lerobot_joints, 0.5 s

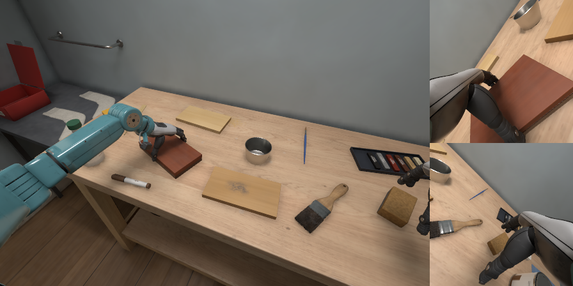R joints 50 49 -34 119 44 -93 44, 500 -261 164, 0 0 -100, 100 0 0, 96, tips 15 -12 123, 21 106 124, 4 106 125. L joints 40 50 -31 80 61 -56 -13, 572 385 26, 5 5 -100, -93 38 -3, 96, tips 16 18 120, 21 -112 119, 4 -111 124. Torso joints 348. Base. Head 22 41. Camera 133 31 532, 70 28 -66, 37 -93 0
{"right_j1.pos": 50.5, "right_j2.pos": 48.6, "right_j3.pos": -34.4, "right_j4.pos": 119.4, "right_j5.pos": 43.8, "right_j6.pos": -93.2, "right_j7.pos": 43.9, "right_grip.pos": 100, "right_thumb_x.pos": 15.0, "right_thumb_y.pos": -12.0, "right_thumb_z.pos": 123.1, "right_index_x.pos": 21.2, "right_index_y.pos": 105.6, "right_index_z.pos": 124.2, "right_middle_x.pos": 4.1, "right_middle_y.pos": 106.3, "right_middle_z.pos": 125.3, "left_j1.pos": 40.3, "left_j2.pos": 49.6, "left_j3.pos": -30.6, "left_j4.pos": 80.3, "left_j5.pos": 61.0, "left_j6.pos": -56.0, "left_j7.pos": -13.3, "left_grip.pos": 100, "left_thumb_x.pos": 16.0, "left_thumb_y.pos": 18.2, "left_thumb_z.pos": 119.7, "left_index_x.pos": 21.3, "left_index_y.pos": -112.0, "left_index_z.pos": 119.5, "left_middle_x.pos": 4.0, "left_middle_y.pos": -111.5, "left_middle_z.pos": 123.8, "t1.pos": 347.9, "forward.pos": 0.0, "left.pos": 0.0, "turn_left.pos": 0.0, "pan.pos": 21.9, "tilt.pos": 41.4}

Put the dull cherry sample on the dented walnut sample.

{"right_j1.pos": 50.5, "right_j2.pos": 48.6, "right_j3.pos": -34.4, "right_j4.pos": 119.4, "right_j5.pos": 43.8, "right_j6.pos": -93.2, "right_j7.pos": 44.0, "right_grip.pos": 100, "right_thumb_x.pos": 15.0, "right_thumb_y.pos": -12.0, "right_thumb_z.pos": 123.1, "right_index_x.pos": 21.2, "right_index_y.pos": 105.6, "right_index_z.pos": 124.3, "right_middle_x.pos": 4.0, "right_middle_y.pos": 106.3, "right_middle_z.pos": 125.3, "left_j1.pos": 40.2, "left_j2.pos": 49.6, "left_j3.pos": -30.6, "left_j4.pos": 80.2, "left_j5.pos": 60.9, "left_j6.pos": -55.8, "left_j7.pos": -13.4, "left_grip.pos": 100, "left_thumb_x.pos": 16.6, "left_thumb_y.pos": 22.5, "left_thumb_z.pos": 116.8, "left_index_x.pos": 21.5, "left_index_y.pos": -115.8, "left_index_z.pos": 116.6, "left_middle_x.pos": 4.0, "left_middle_y.pos": -115.0, "left_middle_z.pos": 121.2, "t1.pos": 347.9, "forward.pos": 0.2, "left.pos": -0.2, "turn_left.pos": 0.0, "pan.pos": 21.8, "tilt.pos": 41.4}
